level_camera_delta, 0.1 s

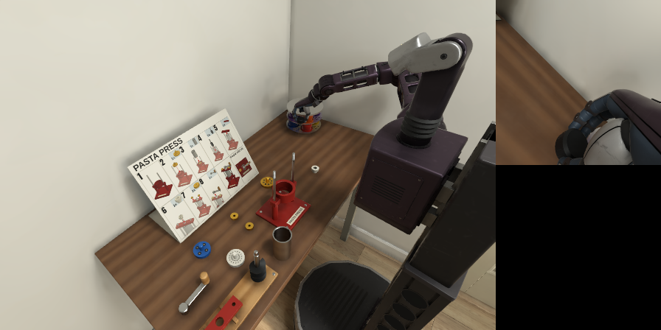R 193 619 1010, 0 100 0, -80 0 60, 27, tips 13 20 104, 20 59 105, 5 60 105, -9 35 48, -18 34 43. Base. Camera 739, -5 65 76, 100 8 0

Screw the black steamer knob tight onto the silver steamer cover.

R503469542500494500485t501515496i499492498m500491497r500500500l500500500 B500500500
